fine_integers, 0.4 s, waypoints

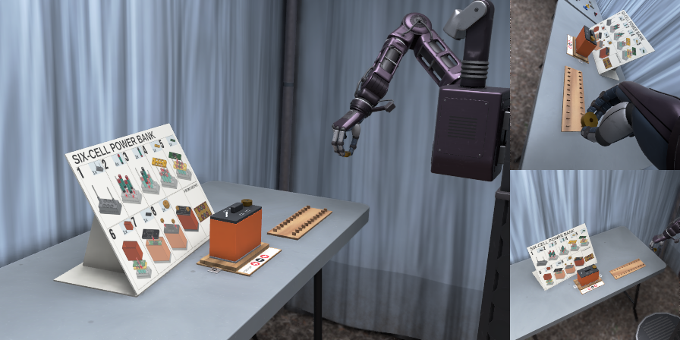R 353 55 179, 0 1 -100, 46 89 1, 18, tips 14 24 105, 20 56 105, 5 54 105, -8 36 47, -18 35 42. Base. Camera -269 1563 505, 51 -83 -23, -85 -53 3
35337,5483,17871,-7469,-30483,-132,1785,1352,2446,10462,1993,5567,10511,545,5414,10519,-839,3616,4695,-1819,3547,4238,0,0,0

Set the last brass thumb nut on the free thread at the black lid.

35517,5799,17766,-7461,-30473,-58,317,1474,3544,10163,1878,4973,10400,544,4907,10413,-850,3638,4692,-1757,3470,4308,2508,8743,1533
